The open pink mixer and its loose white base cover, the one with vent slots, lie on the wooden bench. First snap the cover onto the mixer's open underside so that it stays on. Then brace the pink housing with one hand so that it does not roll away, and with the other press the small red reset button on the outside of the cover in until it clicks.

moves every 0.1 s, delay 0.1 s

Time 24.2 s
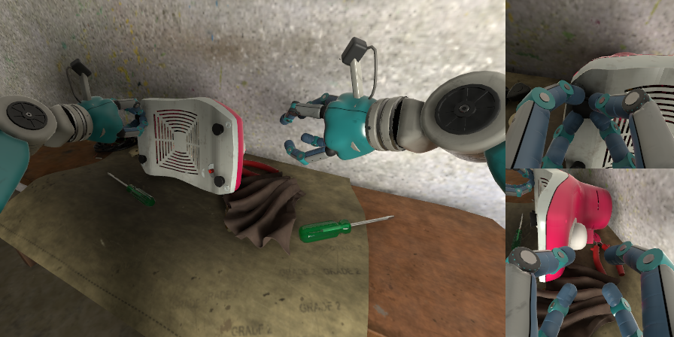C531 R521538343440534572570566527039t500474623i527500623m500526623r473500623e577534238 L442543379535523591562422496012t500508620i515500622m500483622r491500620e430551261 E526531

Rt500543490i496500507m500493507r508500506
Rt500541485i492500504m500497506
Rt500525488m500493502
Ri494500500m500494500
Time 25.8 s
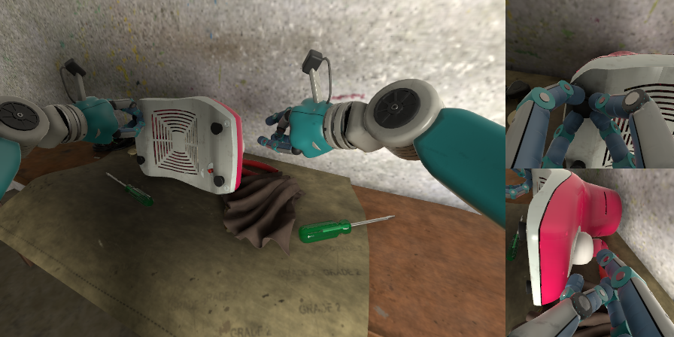C532 R509540347437535570569566529000t500519614i518500630m500524631r482500630e567524242 L440540374537524590561421496012t500508620i515500622m500483622r491500621e427548256 E526531

R500499500 L500500496
hold
Rt500504497
L500499498
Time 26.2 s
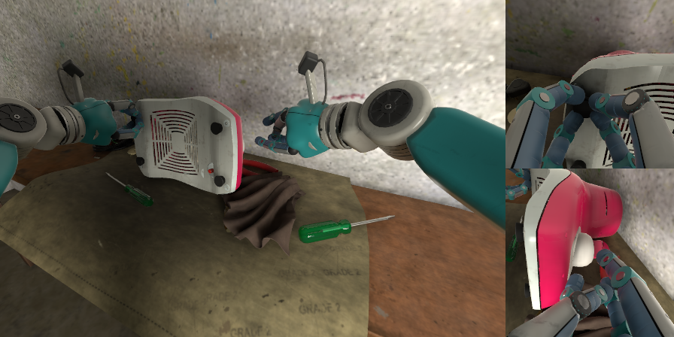C532 R509540348437535570569566529000t500519613i518500630m500524631r482500630e566523243 L440540373538524590561421496012t500508620i515500622m500483622r491500621e427548255 E526531

hold
R498499499t500502498 Lt500478483i462500469m500538470r534500470
R494499500 L500499499t500483489i468500478m500532479r528500479
R491499500 L499499500t500488493i476500486m500525486r521500487
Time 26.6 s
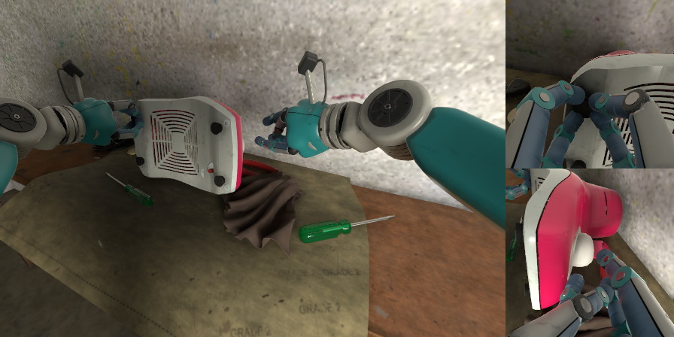C532 R508540348437535570569566529000t500520613i518500630m500524631r482500630e566523243 L440540373538524590560420496012t500508620i515500622m500483622r491500621e427548255 E526531

R490498500 L499499501t500492496i481500491m500520491r516500491
R492499500t500503497 Lt500493496i484500492m500517492r513500492
R495499500t500504497e502497503 Lt500495497i486500494m500515494r511500494
R497499500e504497503 Lt500495497i487500494m500513494r510500495
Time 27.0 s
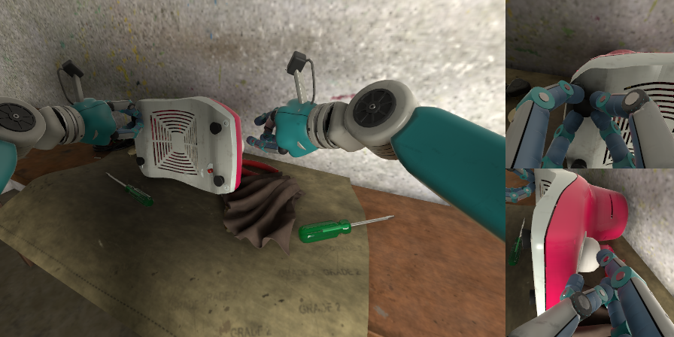C532 R504540349437535570569566529000t500519613i518500630m500524631r482500630e564522244 L440540374538524589561421496014t500510621i516500623m500482623r490500622e426548255 E526531

Re502498501 Lt500496498i488500495m500512495r509500496
Rt500502498 Lt500497498i489500495m500511495r508500496
Lt500497499i490501496m500510496r507501497
hold
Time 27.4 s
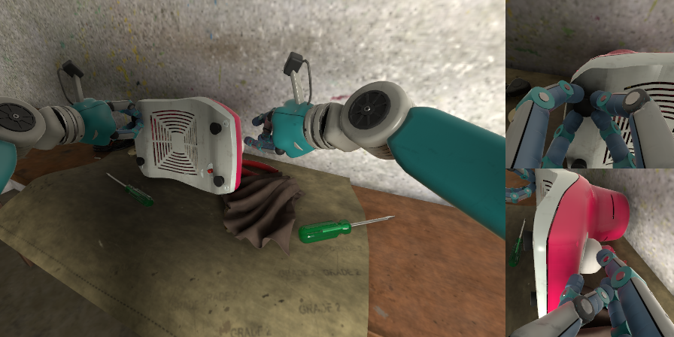C532 R504540349437534570569566529000t500520613i518500630m500524631r482500630e564522245 L440540373538524589561421496015t500510622i517500624m500482623r489500622e426547255 E526531

Lt500498499i495500498m500505498r504500498
L500498500t500500499i499500500m500501500r501500500
Rt500503497 L500498499t500501500i501500500m500499500r499500500
Lt500502500i502500500m500498500r498500500
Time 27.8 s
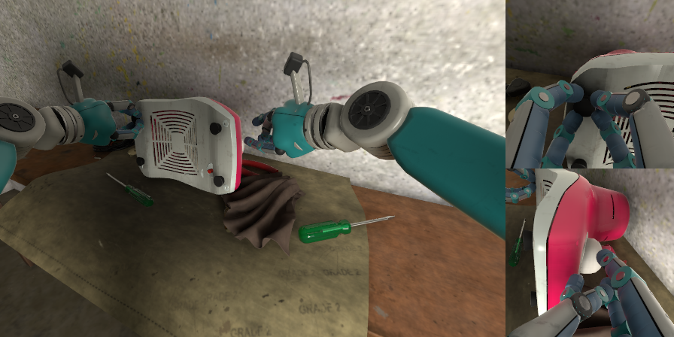C532 R504540349437535570569566529000t500520613i518500630m500524631r482500630e564522245 L440540373538524589561421496017t500511622i518500624m500481624r489500622e426548255 E526531

Lt500503500i503500500m500497500r497500500
Lt500507500i505500499m500495499r493500500
Rt500503497 Lt500513501i512500499m500489499r484500500
Lt500512501i512500499m500491499r482500500
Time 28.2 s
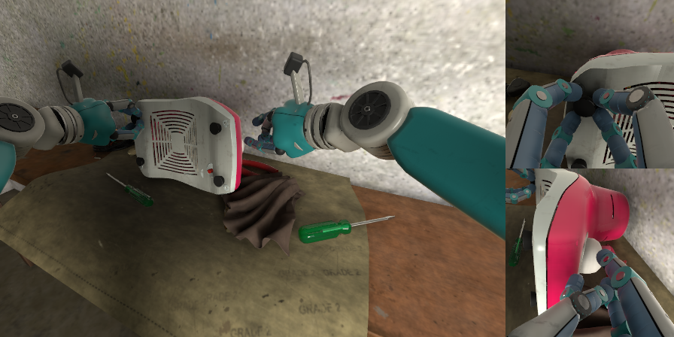C532 R504540349437535570569566529000t500520613i518500630m500524631r482500630e564522244 L440540373538524589561421496025t500516622i520500623m500477623r485500622e426548255 E526531

Lt500510501i506500500m500497500r486500501
Lt500508501i501500500r495500501
Rt500504497 L500499500r501500501
Rt500503498 Lt500505501
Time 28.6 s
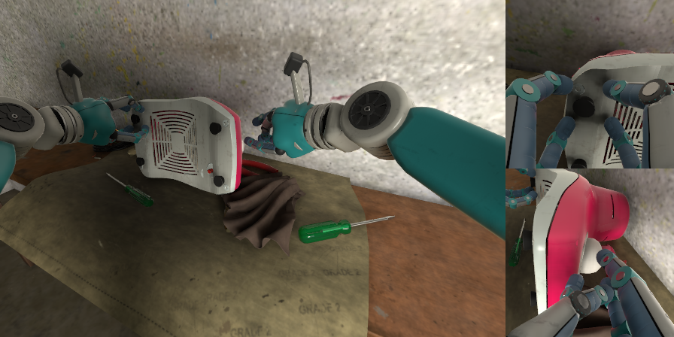C532 R504540349437535570569566529000t500520613i518500630m500524631r482500630e564522245 L440540373538524589561421495042t500527623i528500623m500472623r470500623e426548255 E526531

Rt500503497 Lt500500501
Rt500502498 Lt500500501
Lt500496499i494500498m500506498r506500498
Rt500503498 L498500500500502499500t500488496i483500494m500517494r517500494
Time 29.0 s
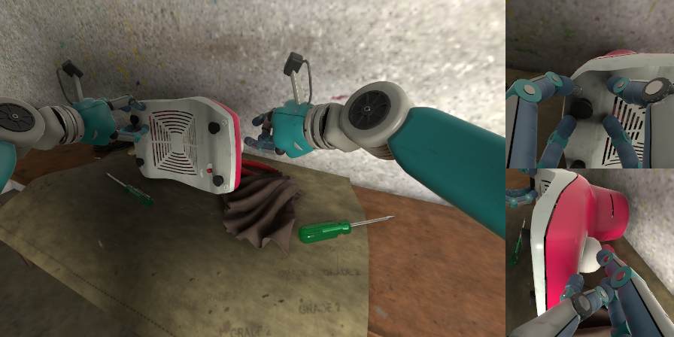C532 R504540349437535570569566529000t500520613i518500630m500524631r482500630e564522245 L440540373538524589561421495043t500529623i528500623m500472623r473500623e426548255 E526531

Rt500503497 L495502502501506498500t500478490i471500485m500530485r529500485
L493502502501507498500t500477488i470500482m500531482r530500482
Rt500502498 Lt500506503i510500505m500492504r489500505
L500499500500501499500t500514507i514500507m500484507r485500507
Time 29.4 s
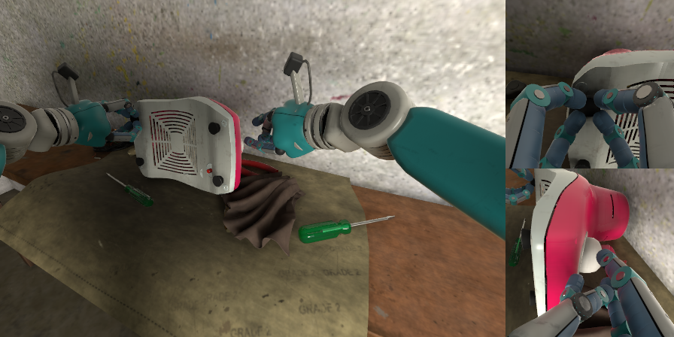C532 R504540349437535570569566529000t500520613i518500630m500524631r482500630e564522245 L438541374545522586558419490009t500511616i513500618m500488618r488500617e420546256 E526531

Rt500503497 Lt500518509i517500507m500482507r482500508
Rt500503497 Lt500504503i500500501m500500501r499500502
Lt500493497i488500495m500512495r511500496
Rt500503497 Lt500491496i484500494m500516494r513500495
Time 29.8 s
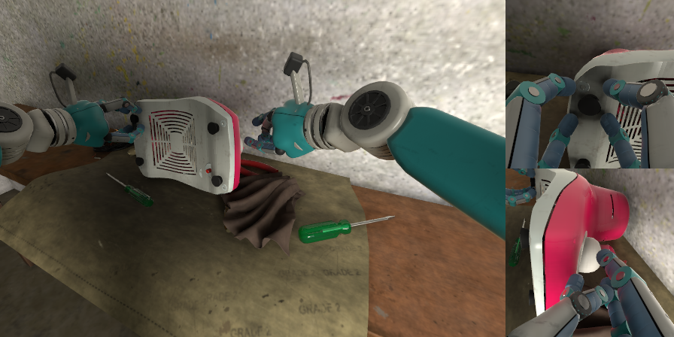C532 R504540349437535570569566529000t500520613i518500630m500524631r482500630e564522244 L438541374546522586558419490034t500524624i524500624m500477624r477500623e419546256 E526531

Rt500503498 Lt500491497i487500495m500513495r512500495
Rt500503497 Lt500494498i491500496m500509496r508500496
Rt500503498 Li491500496m500509496r509500496
Lt500496498i490500495m500511495r510500495
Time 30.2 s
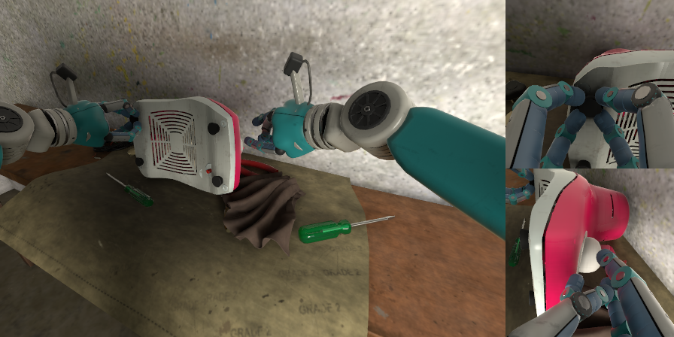C532 R504540349437535570569566529000t500520613i518500630m500524631r482500630e564522244 L438541374545522586558419490017t500516620i515500620m500486620r485500620e420546256 E526531

L501499500t500495498i488500495m500512495r511500495
Rt500501499 Lt500494497i487500493m500513493r512500494
Li486500493m500514493r513500494
Lt500493496i485500491m500515491r514500492
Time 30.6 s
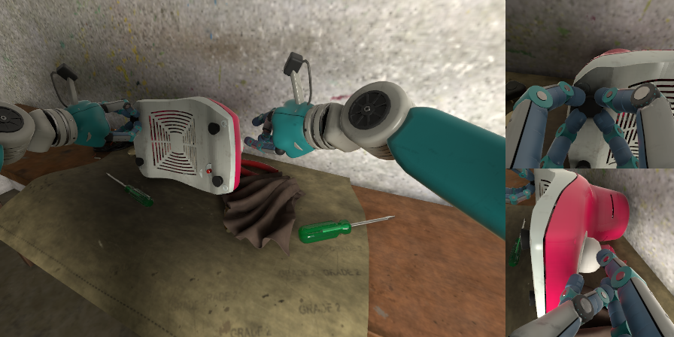C532 R504540349437535570569566529000t500520613i518500630m500525631r482500630e564522244 L438541374545522586558419490016t500515620i515500621m500486621r486500620e420546257 E526531

Lt500492496i484500491m500516491r515500492
Rt500502498 Li483500490m500517490r515500491
Lt500491495i482500489m500518489r517500490
Lt500490494i481500488m500519488r518500489
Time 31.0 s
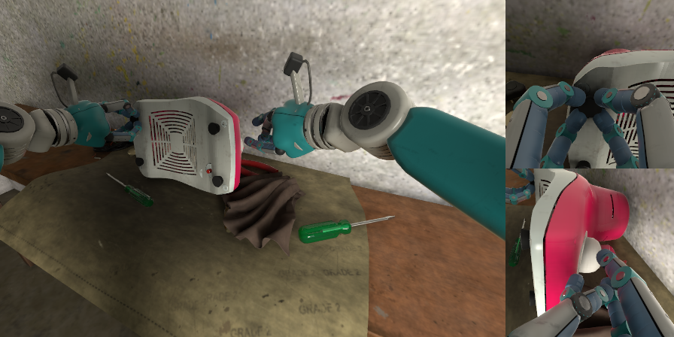C532 R504540349437535570569566529000t500520613i518500630m500524631r482500630e564522244 L438541374545522586558419490015t500515620i514500620m500486620r486500620e420546257 E526531

Rt500503497 Lt500489494i480500487m500520487
Li479500487m500521487r519500488
Lt500488494i478500486m500522486r520500487
Lt500488493i477500485m500523485r521500486
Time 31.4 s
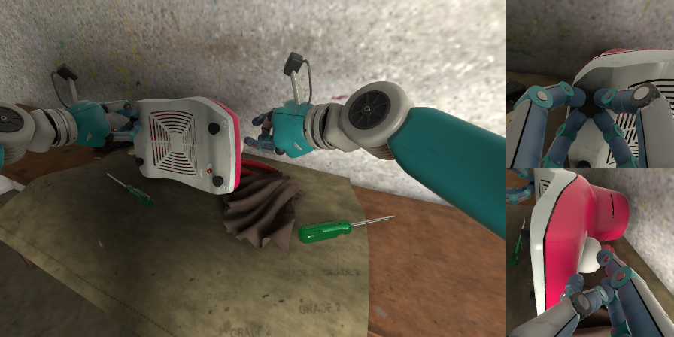C532 R504540349437535570569566529000t500520613i518500630m500525631r482500630e564522244 L438541374546522586558419490014t500514620i514500620m500487620r487500620e420546257 E526531

Lt500487492i476500484m500524483r522500485
Lt500486492i475499483m500525482r523499484
L500498499t500486491i474499482m500526481r524499483
L499498496500499501500t500485491i473499481r525499483
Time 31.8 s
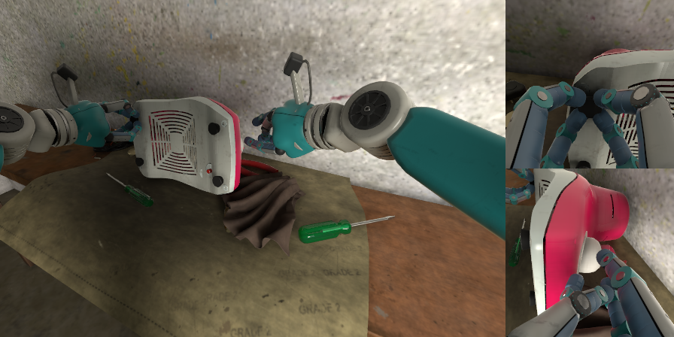C532 R504540349437535570569566529000t500520613i518500630m500525631r482500630e564522244 L438541374546522586558419490014t500514620i514500620m500487620r487500620e420546257 E526531

L498497493t500484490i473499480m500528479r526499481
L496495491i472499479m500528478r527499480
L493494490t500483489i471499478m500529477r528499479
L493493490t500482488i471499477m500530476r528499478
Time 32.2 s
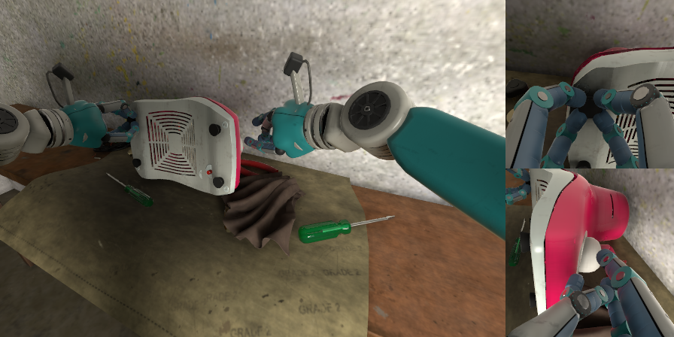C532 R504540349437535570569566529000t500520613i518500630m500525631r482500630e564522245 L437540372545522587559420490014t500514620i514500620m500487620r487500620e419547254 E526531

L494492491i470499477r529499477
Rt500502498 L495492493t500481487i469499476m500531475r530499476
L496494495t500480487i469499475m500531474r531499475
Rm500497499 Lt500479486i468499474m500532473r532499474
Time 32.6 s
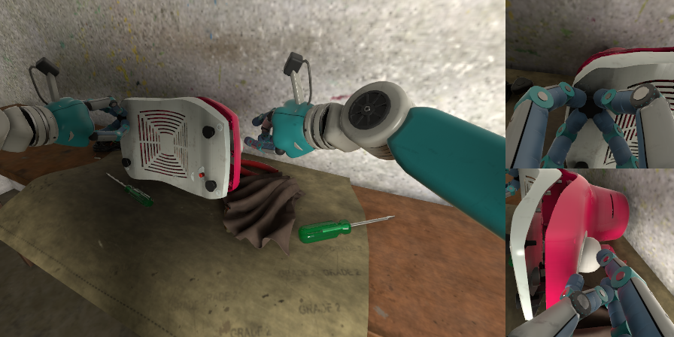C532 R504540349437535570569566529000t500520613i518500630m500525631r482500630e564522245 L435538368545522587559420490013t500514620i513500620m500487620r487500620e418547251 E526531

Lt500479485i467499473m500533472r532499473
Lt500478484i467499471m500533470r533499471
Li466499470m500534469r533499470
Rm500497500
L499498500500500498500
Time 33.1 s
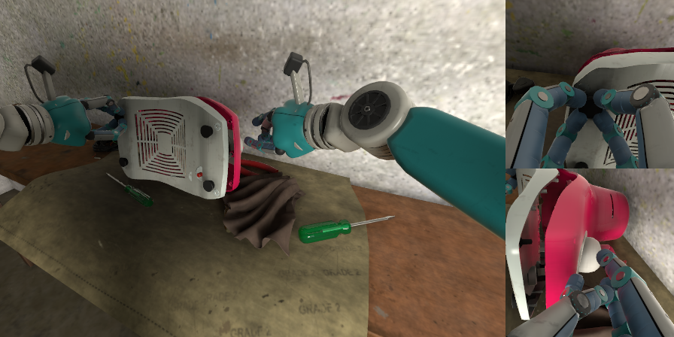C532 R504540349437535570569566529000t500520613i518500630m500524631r482500630e564522244 L434538367545522587559420490013t500514620i513500620m500487619r487500620e417547251 E526531

L498500500500503496500
L497502500500505494500
L498502502500504495500
Rm500497499 L502501504
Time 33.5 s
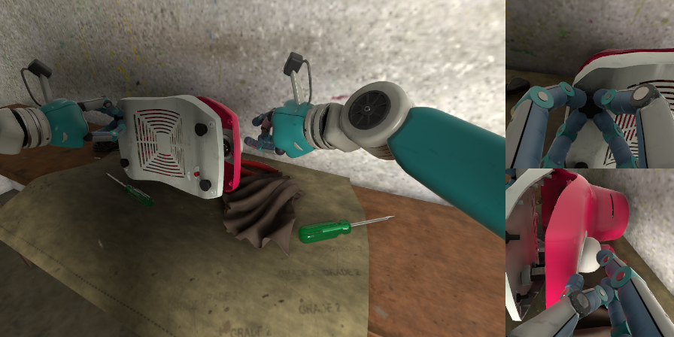C532 R504540349437535570569566529000t500520613i518500630m500525631r482500630e564522244 L433539368550520585554417488013t500514620i513500620m500488619r487500620e415546251 E526531

L505501505
L504501505
Rm500497499 L503501504
L502500503
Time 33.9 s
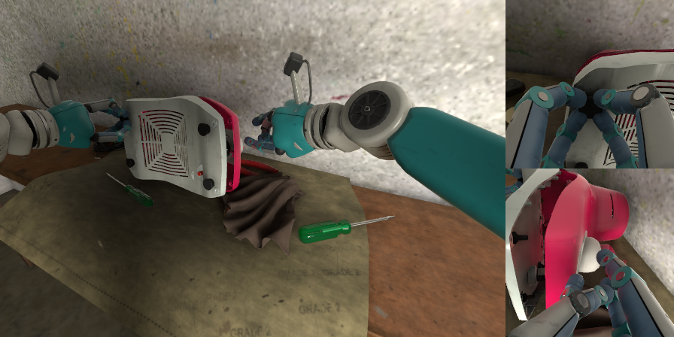C532 R504540349437535570569566529000t500520613i518500630m500524631r482500630e564522244 L435540370551519584553417487013t500514620i513500620m500488619r487500620e415546254 E526531

Rm500497500
Rm500497500
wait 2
L501500502499500499500t500477483i466499470r534499470
L502501504
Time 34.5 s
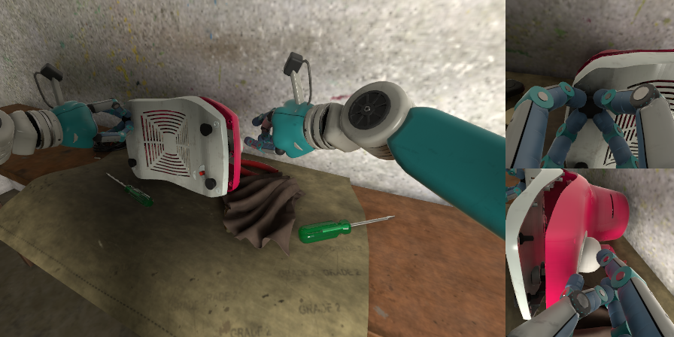C532 R504540349437535570569566529000t500520613i518500630m500525631r482500630e564522244 L436540371550519584554417487013t500514620i513500620m500488619r487500620e416546255 E526531

L503501504
L503501503
L503500503
L503499503
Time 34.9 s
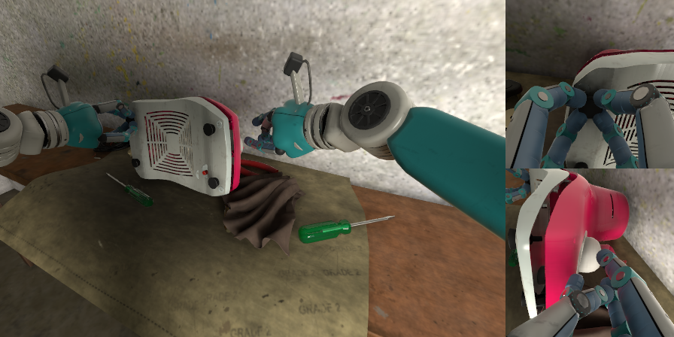C532 R504540349437535570569566529000t500520613i518500630m500525631r482500630e564522244 L437541373551520584553416487013t500514620i513500620m500487619r487500620e417546257 E526531

L502499503
L502499502
L501499501
L501499501i466499470r534499470
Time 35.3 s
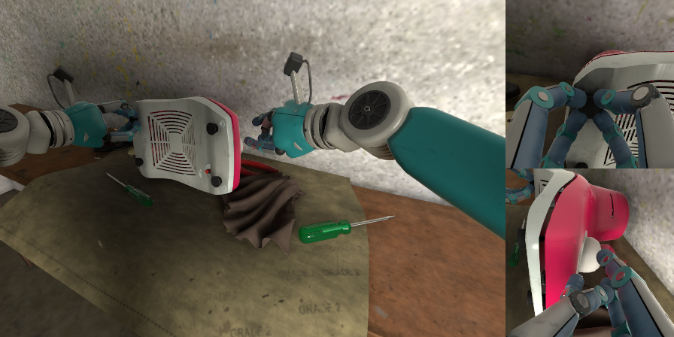C532 R504540349437535570569566529000t500520613i518500630m500525631r482500630e564522244 L438541374551520584553416487013t500514620i513500620m500488619r487500620e417546258 E526531

L501499502i466499470r534499470
L502499503i466499470r534499470
L503499504i466499470r534499470
L504500504i466499470r533499470
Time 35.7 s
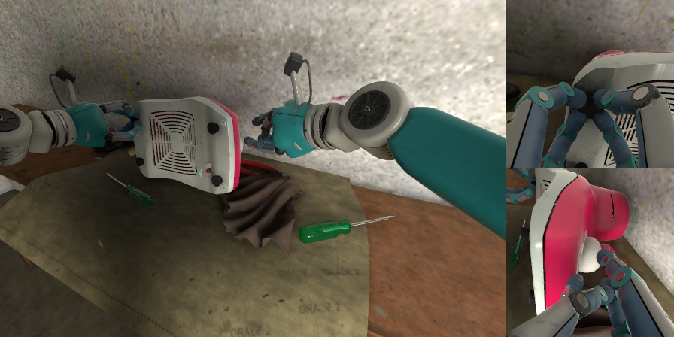C532 R504540349437534570569566529000t500520613i518500630m500525631r482500630e564522245 L438541375550520584553416488013t500514619i513500620m500488619r487500619e417546259 E526531

L504500505499501499500i466499470r533499470
L505500505i466499470r533499471
L506501505i466499470r533499471
L506501505i466499470m500534470r533499471
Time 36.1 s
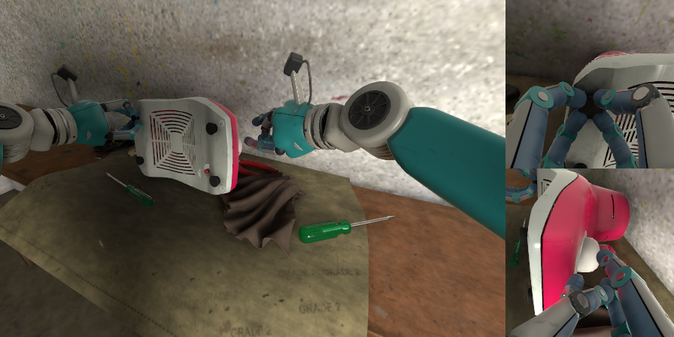C531 R504540349437534570569566529000t500520613i518500630m500525631r482500630e565522245 L438541376551520584553416487013t500514619i514500620m500487619r487500619e417545260 E526531

Li466499470r533499471
Rm500497499 Li466499470r533499471
Li466498470r533498471
Li466498470r533498471
Li466498470r533498471
Rm500497500 L507502505i466498470r533498471
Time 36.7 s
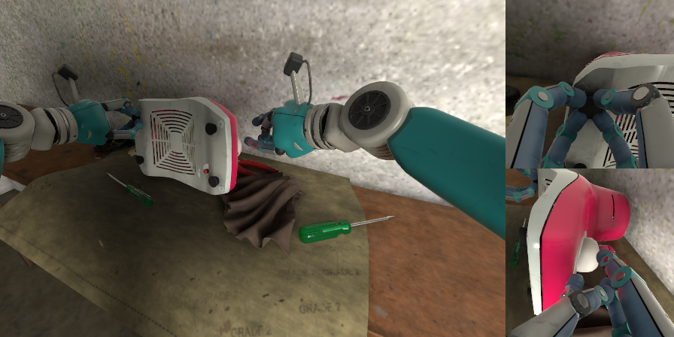C531 R504540349437534570569566529000t500520613i518500630m500524630r482500630e565522245 L438541377551520584553416487013t500514619i514500620m500487619r487500619e417545260 E526531

Li466498470r533498471
L507502505i466498469r533498471
L508502506499500499500i466498470r533498472
L508502506i465498469r533498471
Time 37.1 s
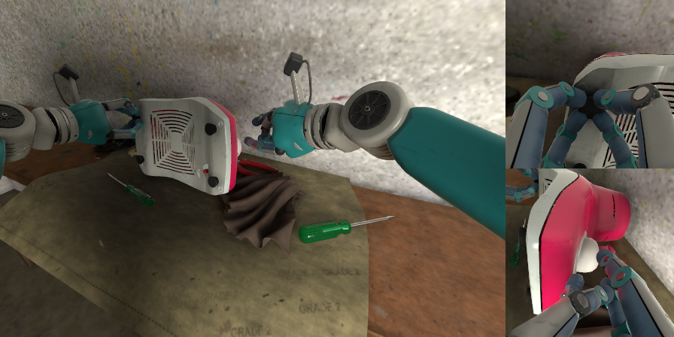C531 R504540349437534570569566529000t500520613i518500630m500525631r482500630e565522245 L438541377551520584553416487013t500514619i514500620m500487619r487500619e417545261 E526531

hold
L508502506
Rm500497499
L508502506
L509502507
Rm500497499
L509502507
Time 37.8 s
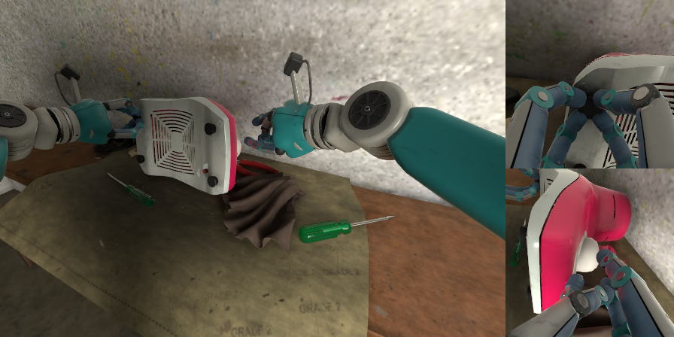C531 R505543352437534569569566530000t500520612i518500630m500524630r482500630e566525249 L439544381550520584554417488013t500514619i514500620m500487619r488500619e419548264 E526531

Rm500497500
Rm500497500 L510502507
L510502508
hold
L511503508
hold
L512503508
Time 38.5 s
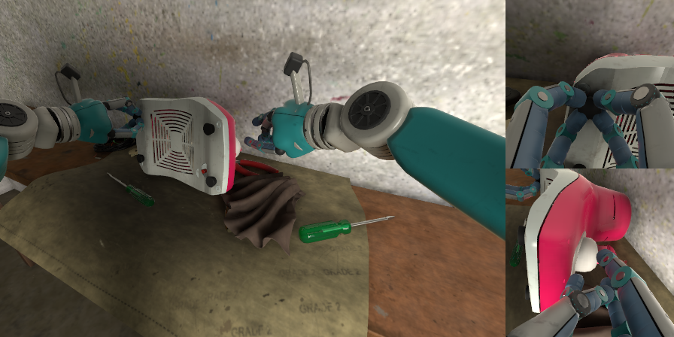C531 R505543352437534569569566530000t500520612i518500630m500525631r482500630e566525249 L439544381550520584554417487013t500514619i514500620m500487619r488500619e419548265 E526531

L512503509
hold
hold
L512503508
hold
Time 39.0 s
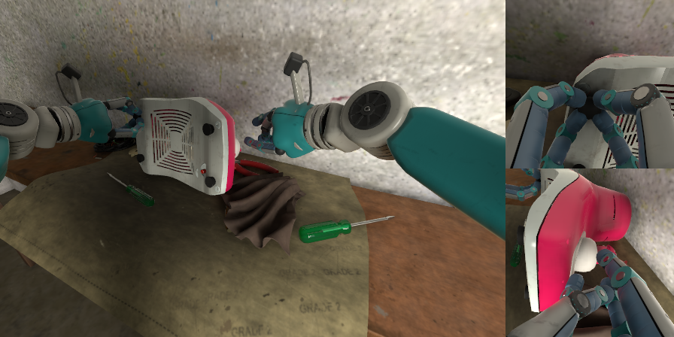C531 R505543352437534569569566530000t500520612i518500630m500525631r482500630e566525249 L439544381550520584554417487013t500514619i514500620m500487619r488500619e419548265 E526531

hold
hold
L513503509
L513503510
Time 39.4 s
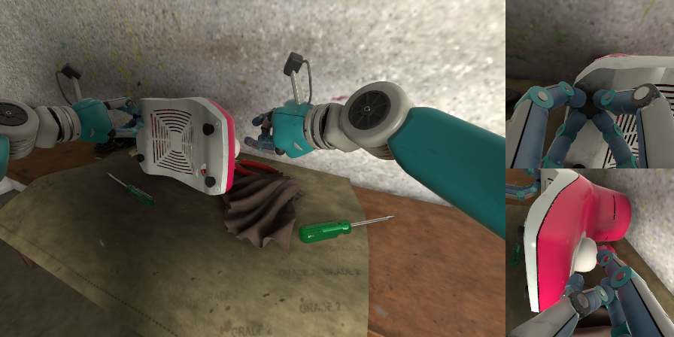C531 R505543352437534569569566530000t500520612i518500630m500525631r482500630e566525249 L439544381550520584554417487013t500514619i514500620m500487619r488500619e419548265 E526531

hold
L514504510
L515504511
hold
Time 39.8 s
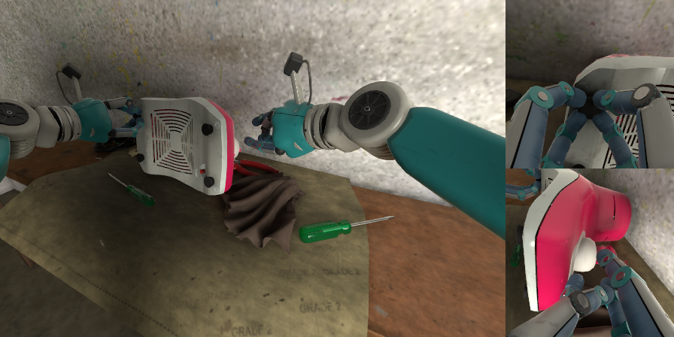C531 R505543352437534569569566530000t500520612i518500630m500525631r482500630e566525249 L439544382550520584554417487013t500513619i514500620m500487619r488500618e419548266 E526531

Rm500497499 L516504511
L516504512
L517504512
hold
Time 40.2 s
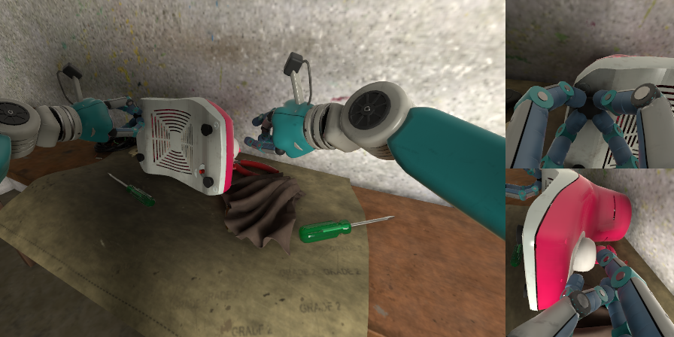C531 R505543352437534569569566530000t500520612i518500630m500524631r482500630e567525249 L439544382550520584554417487013t500513618i514500620m500487619r488500618e419548266 E526531

Rm500497500 L518505513
hold
hold
hold
